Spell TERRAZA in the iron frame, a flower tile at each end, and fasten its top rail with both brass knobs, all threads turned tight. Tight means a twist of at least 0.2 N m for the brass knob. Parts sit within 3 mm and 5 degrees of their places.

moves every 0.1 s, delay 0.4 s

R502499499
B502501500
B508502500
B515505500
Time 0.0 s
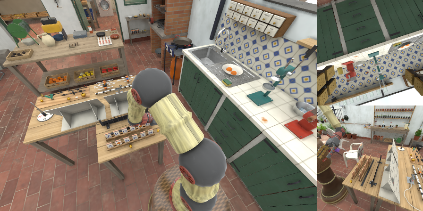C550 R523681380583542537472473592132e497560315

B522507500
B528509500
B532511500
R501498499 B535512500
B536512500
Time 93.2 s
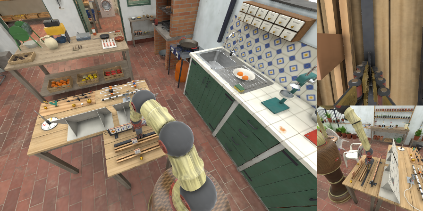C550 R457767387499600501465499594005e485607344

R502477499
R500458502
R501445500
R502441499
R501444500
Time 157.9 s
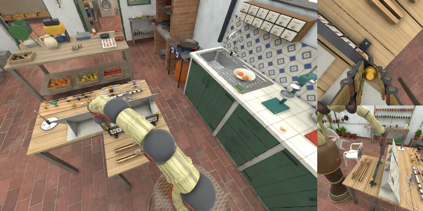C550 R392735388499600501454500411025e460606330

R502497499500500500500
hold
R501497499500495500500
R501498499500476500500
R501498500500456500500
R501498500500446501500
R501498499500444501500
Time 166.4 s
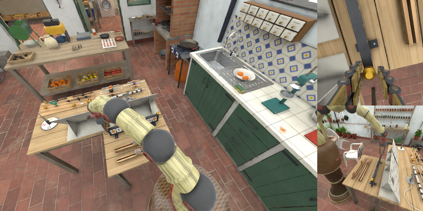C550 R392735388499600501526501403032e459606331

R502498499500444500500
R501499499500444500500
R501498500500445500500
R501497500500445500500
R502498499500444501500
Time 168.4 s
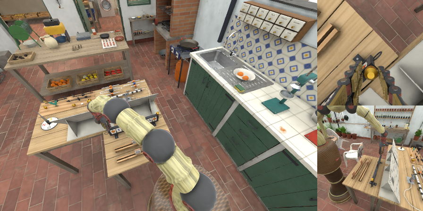C550 R392735388499600500404499527032e459606331

R501498499500487501500
R501498499500498501500
R502498499500505500500
R502498499500524500500
R502498499500544500500
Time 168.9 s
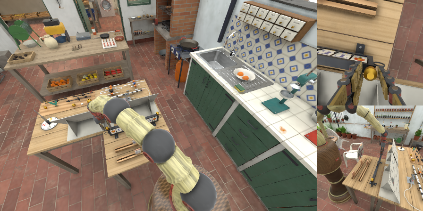C550 R392735388500600500419500441032e459606331

R502498499500554500500
R502498499500556500500
R502498499500556500500
R503498499500556500500
R503498499500556499500
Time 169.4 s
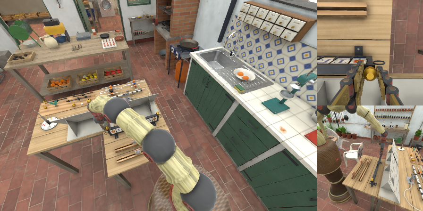C550 R392735388499600500405499470025e459606331

R504498499500556499500
R504498499500556500500
R504498499500556500500
R504498498500556500500
R504498498500555499500
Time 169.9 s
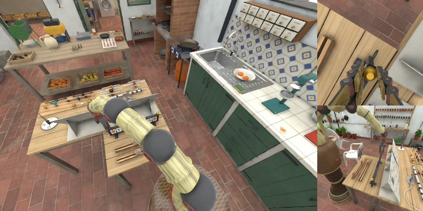C550 R392735388499600500426499567025e460606331

R504498498499555499500
R504498497499556500500
R504497497499556500500
R504497497499556500500
R504497497499556500500
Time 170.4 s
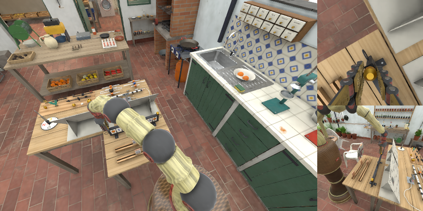C550 R392735388499600501521499598025e460606330

R504497496499556500500
R503497496499556500500
R503497496499555500500
R503497496499555500500
R502497496499556500500
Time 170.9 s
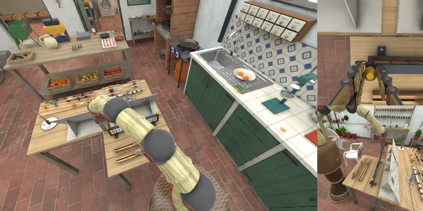C550 R392735388499600501595501531025e460605330

R502497497499556500500
R502497497499556500500
R502497497500556500500
R501497497500556500500
R501497497500555500500
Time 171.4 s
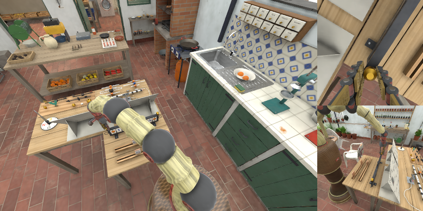C550 R392735388499600501575501433025e460606330

R501497498500552500500
R501497498500533500500
Re499512500
hold
hold
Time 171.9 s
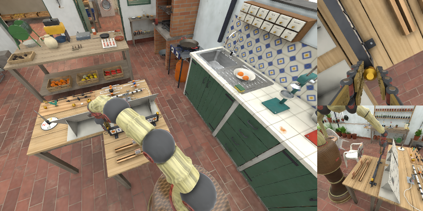C550 R392735388499600500480500402025e459606330

R501497499500500500510
R501497499500500500507
hold
hold
R502498499500496500500
R502498499500478501500
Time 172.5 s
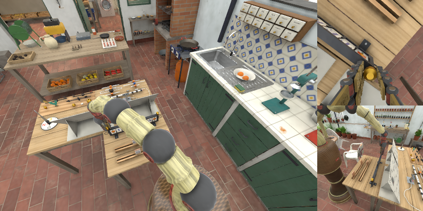C550 R392735388499600500452500412025e460606330

R502498500500458501500
R502498500500449500500
R502498499500447500500
R501498499500447500500
R501498499500447500500
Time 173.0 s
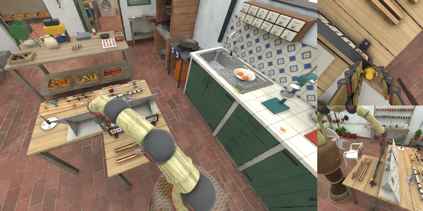C550 R392735388499600500465500406032e460606331

R502498499500447500500
R502498499500447500500
R502498500500447500500
R502498500500447500500
R501497500500447501500
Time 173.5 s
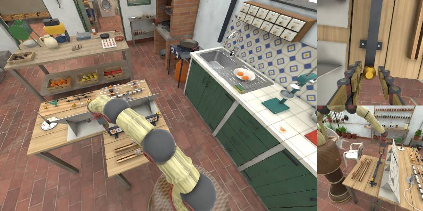C550 R392735388499600500558501419032e459606331

R501498499499447500500
R502498499500447500500
R502498499500447500500
R502497499500447500500
R502498499500447500500
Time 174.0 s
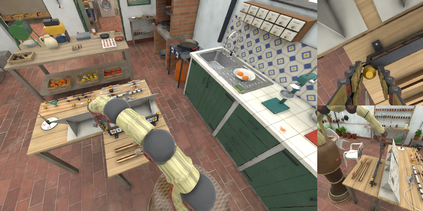C550 R392735388499600501600501504032e460606331

R501498499500447500500
R501498500500451500500
R501498500500469501500
R502498499
R502498499500499500500
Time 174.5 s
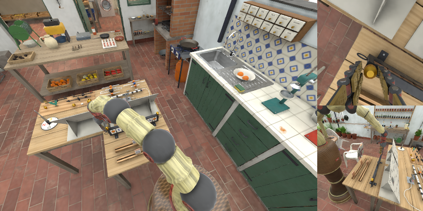C550 R392735388499600500551500586032e459606331

R502498499500500500468
R501498499500500500500
R502498500
hold
hold
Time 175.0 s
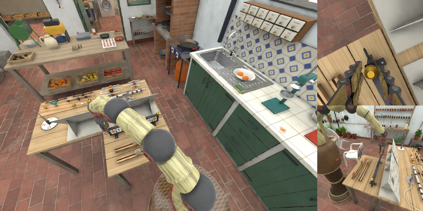C550 R392735388499600500506500600032e459606331

R502498498
hold
hold
hold
hold
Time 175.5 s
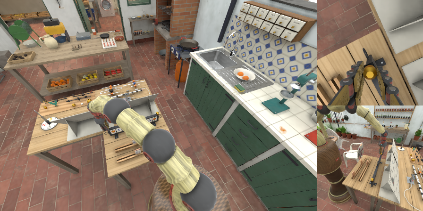C550 R392735388499600501506499600025e460606331

R502498498500504500500
R502498498500522500500
R502498498500541500500
R502498498500551500500
R502498498500553500500
R502498498500553500500
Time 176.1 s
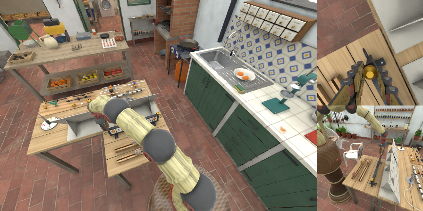C550 R392735388499600501508499600025e460606330

R502498498500553500500
R502498498500553500500
R502498498500553500500
R502498499500553500500
R503498499500553500500
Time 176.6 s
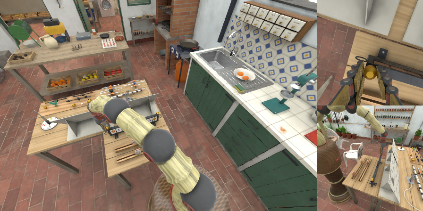C550 R392735388499600501582500558025e460606330

R503498499500553500500
R503498499500553500500
R503498498500553500500
R503498498499550500500
R502498498499532499500
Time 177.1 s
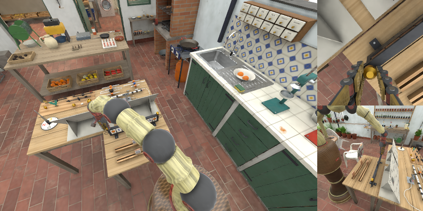C550 R392735388499600501594501465025e460606331

R503498498500513499500
hold
hold
R503498498499501500517
hold
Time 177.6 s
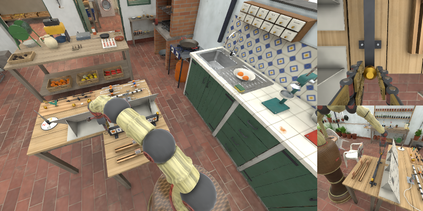C550 R392735388499600500536501407025e460606331

hold
R503498498500500500500
hold
hold
hold
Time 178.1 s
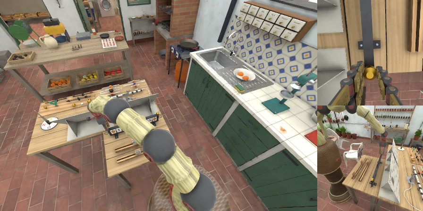C550 R392735388499600500534501406025e460606330

hold
hold
hold
R503478498
R505461496501500501518
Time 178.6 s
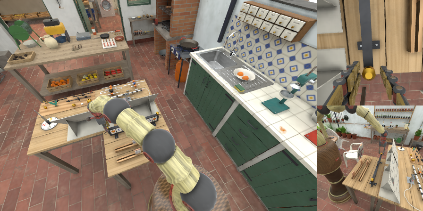C550 R392735388499600500534501406042e459606331

R511458491504500505500
R520470483507500509500
R525475479510500511500
R527475478511500512500
R528476477510500512500
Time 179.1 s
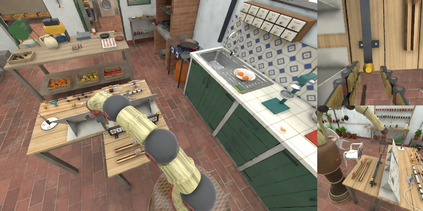C550 R394725387497600502534503406042e462599329

R527477478509500512500
R523480481508500510500
R518484486506500507500
R510491492503500504500
hold
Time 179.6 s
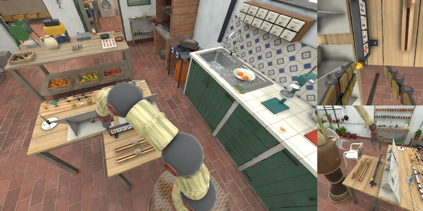C550 R406712376476595521531528409060e477573316

hold
hold
hold
hold
hold
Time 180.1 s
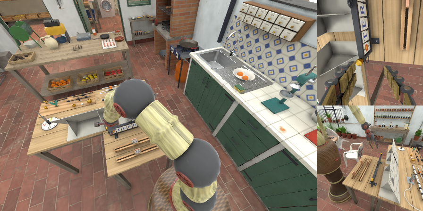C550 R411707372467590528527538411060e485564309

hold
hold
hold
hold
hold
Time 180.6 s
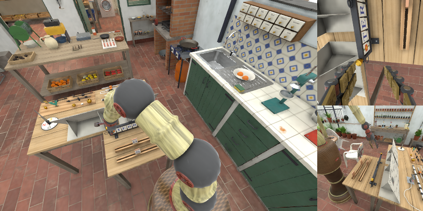C550 R412707371467590528527537411060e485564309

hold
hold
hold
hold
hold
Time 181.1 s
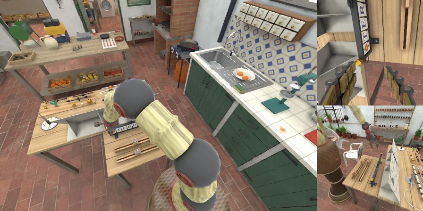C550 R412707371467590528527537411060e485564309

hold
hold
hold
hold
hold
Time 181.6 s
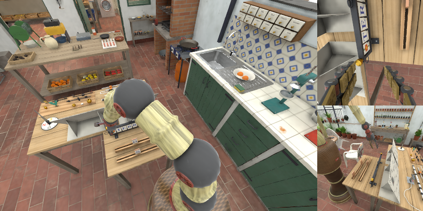C550 R412707371467590528527537411060e485564309

done
